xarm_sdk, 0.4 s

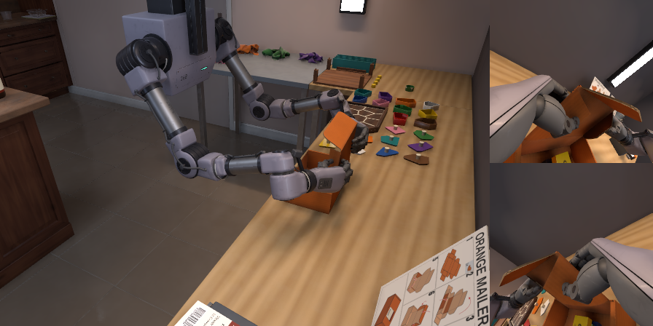R 643 -75 994, -12 98 -14, 99 12 0, 19, tips 15 31 123, 22 65 125, 5 64 125, -12 64 121, -31 63 109. L 639 84 995, -8 -99 -14, -100 8 -1, 12, tips 15 -36 123, 22 -63 124, 5 -64 124, -12 -61 121, -31 -61 109. Base. Camera 851 -1022 1551, -42 75 -51, 88 48 0
right.set_servo_cartesian([642.5, -75.2, 994.2, -179.7, -81.8, 96.8])
right.set_gripper_position(168)
right.move_thumb(15.2, 30.6, 123.1)
right.move_index(22.1, 65.0, 124.8)
right.move_middle(5.0, 64.2, 125.1)
right.move_ring(-12.3, 64.2, 121.3)
right.move_little(-31.3, 62.7, 109.0)
left.set_servo_cartesian([638.8, 83.8, 994.9, -177.8, -82.1, -96.8])
left.set_gripper_position(108)
left.move_thumb(15.2, -36.3, 122.8)
left.move_index(21.9, -63.2, 124.4)
left.move_middle(5.0, -63.9, 124.4)
left.move_ring(-12.1, -61.3, 121.2)
left.move_little(-31.0, -61.2, 109.5)
base.move(0.0, 0.0, 0.0)

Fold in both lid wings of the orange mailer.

right.set_servo_cartesian([644.5, -68.8, 994.3, -183.8, -81.8, 100.9])
right.set_gripper_position(0)
right.move_thumb(16.2, 39.4, 121.7)
right.move_index(22.0, 59.3, 123.9)
right.move_middle(5.0, 59.7, 124.0)
right.move_ring(-12.5, 64.0, 121.2)
right.move_little(-31.2, 63.1, 109.0)
left.set_servo_cartesian([641.9, 79.1, 994.9, -175.2, -81.9, -99.5])
left.set_gripper_position(42)
left.move_thumb(14.9, -40.1, 122.1)
left.move_index(22.0, -60.2, 123.7)
left.move_middle(5.0, -62.6, 124.3)
left.move_ring(-11.8, -61.0, 121.1)
left.move_little(-31.1, -60.5, 109.5)
